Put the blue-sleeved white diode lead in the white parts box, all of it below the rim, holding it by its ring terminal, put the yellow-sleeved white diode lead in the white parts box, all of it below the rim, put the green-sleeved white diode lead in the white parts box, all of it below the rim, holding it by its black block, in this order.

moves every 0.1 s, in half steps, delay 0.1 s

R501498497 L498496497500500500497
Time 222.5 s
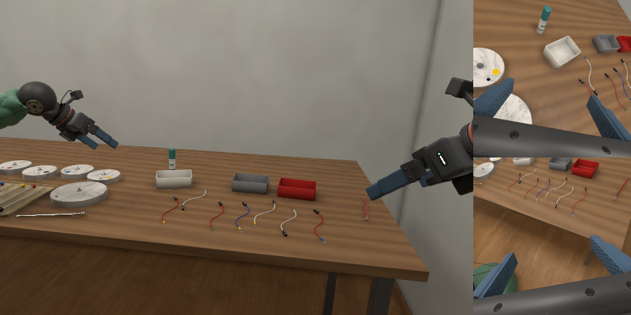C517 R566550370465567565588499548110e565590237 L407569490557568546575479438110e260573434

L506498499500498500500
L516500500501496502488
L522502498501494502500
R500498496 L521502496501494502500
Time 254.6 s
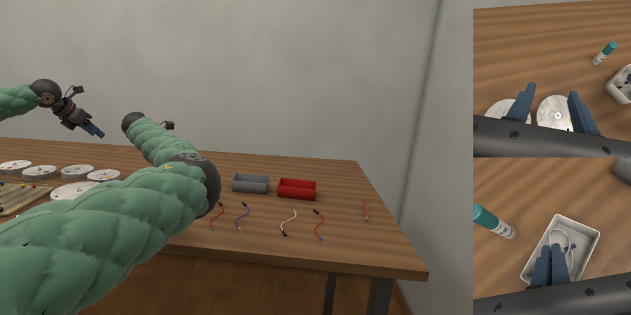C517 R450599523540579547576500435004e483557382 L383572536545570555578500437048e257561435

R488520496
R491512496
hold
hold
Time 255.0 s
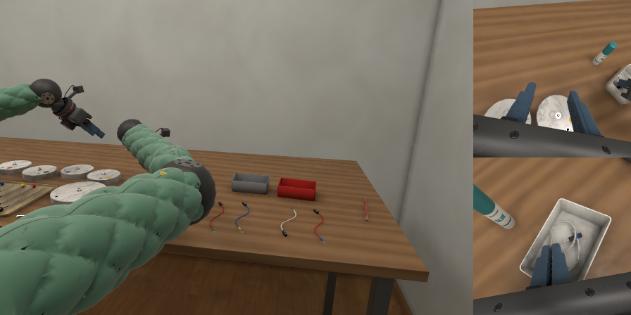C517 R447604522540579547576500435004e481559382 L383572536545570555578500437048e257561435

hold
hold
hold
R498496497
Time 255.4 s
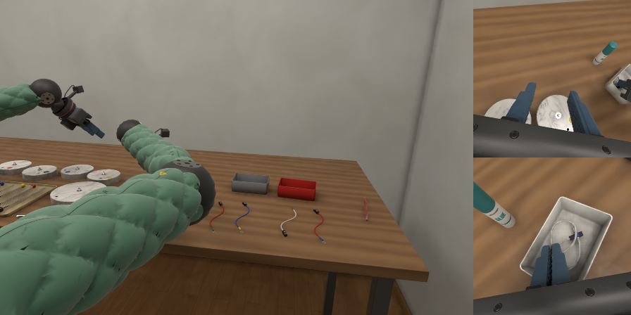C517 R446604522540579547576500435004e481559382 L382572536545570555578500437048e257561435

hold
hold
hold
R501496497500500500514
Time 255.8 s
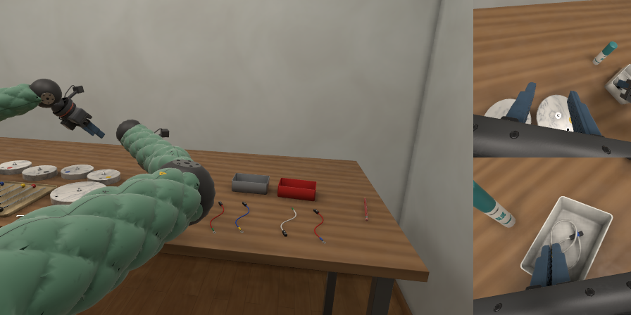C517 R446604522540579547576500435004e480559382 L383572536545570555578500437048e257561435

hold
hold
hold
R500494496
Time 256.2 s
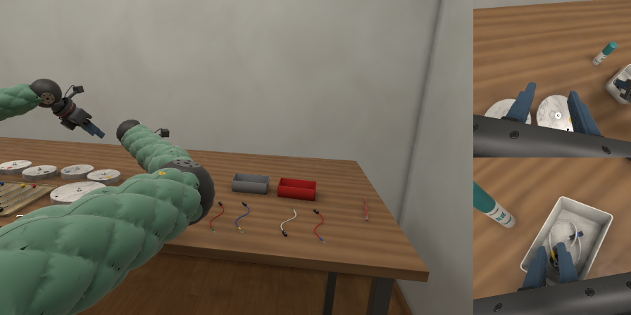C517 R446604522540579547576500435018e480559382 L383572536545570555578500437048e257561435

hold
hold
hold
hold
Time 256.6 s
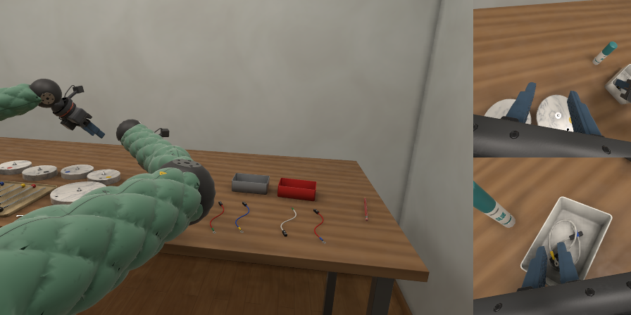C517 R446604522540579547576500435018e480559382 L383572536545570555578500437048e257561435

hold
hold
hold
hold
